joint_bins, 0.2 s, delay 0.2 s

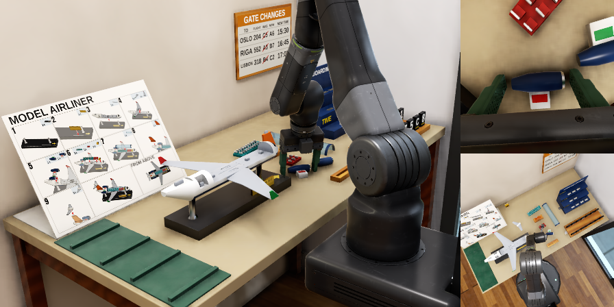R joints 25 40 108 -7 20 -161, 427 -253 15, 17 -13 -98, -61 -79 0, 82. Torso joints 422. Base. Camera -334 923 596, 61 -71 -36, -77 -64 -4

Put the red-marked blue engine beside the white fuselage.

128 128 128 128 128 128 97 128 128 128 128
